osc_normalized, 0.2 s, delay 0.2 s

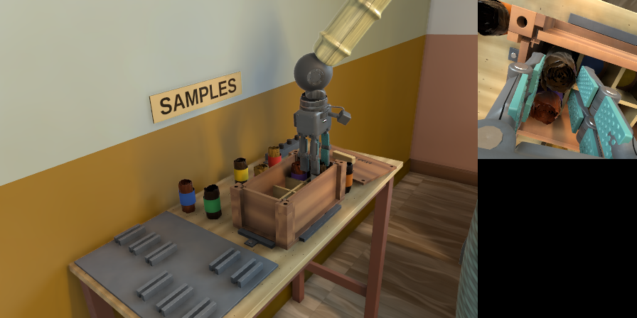R 591 -206 112, 1 -8 -100, -5 100 -8, 39. Camera 125 539 507, 65 -65 -40, -73 -68 -6

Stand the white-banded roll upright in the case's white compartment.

[0.002, -0.003, -0.005, 0.000, 0.000, 0.000, 0.36]
